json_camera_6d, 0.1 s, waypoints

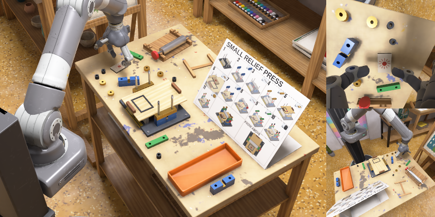R -192 -213 1971, 0 70 72, -66 -54 53, 52, tips 0 -39 161, 30 125 157, 0 37 163, -30 124 158. Base. Camera 1305, 0 -71 -71
{"arm": {"position": [-0.192, -0.213, 1.971], "rotation": [-0.755, 0.469, -0.459, -0.656, -0.541, 0.526], "gripper": 0.052, "thumb": [0.000, -0.039, 0.161], "index": [0.030, 0.125, 0.157], "middle": [0.000, 0.037, 0.163], "ring": [-0.030, 0.124, 0.158]}, "base": [0.000, 0.000, 0.000]}

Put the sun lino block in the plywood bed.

{"arm": {"position": [-0.195, -0.212, 1.989], "rotation": [-0.749, 0.476, -0.460, -0.662, -0.538, 0.522], "gripper": 0.052, "thumb": [0.000, -0.038, 0.161], "index": [0.030, 0.126, 0.157], "middle": [0.000, 0.037, 0.163], "ring": [-0.030, 0.124, 0.156]}, "base": [0.000, 0.000, 0.000]}
